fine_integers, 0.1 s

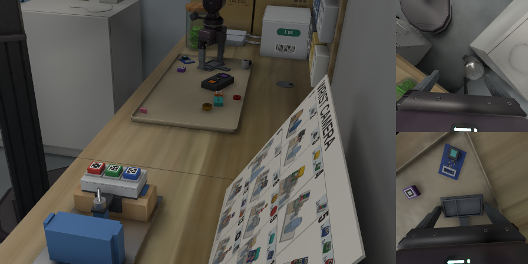R 538 -109 772, 0 0 -100, 90 44 0, 105. L 411 423 974, 0 0 -100, 0 100 0, 110. Base. Camera -192 -1334 1251, 43 77 -47, 88 -47 3
53781,-10939,77162,16602,26668,54,10478,41080,42292,97435,1,-31395,37,11000,0,0,0

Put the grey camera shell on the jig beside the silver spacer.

53799,-10865,77184,16599,26672,48,6478,41063,42261,97461,-1,-31392,25,11000,17,13,4
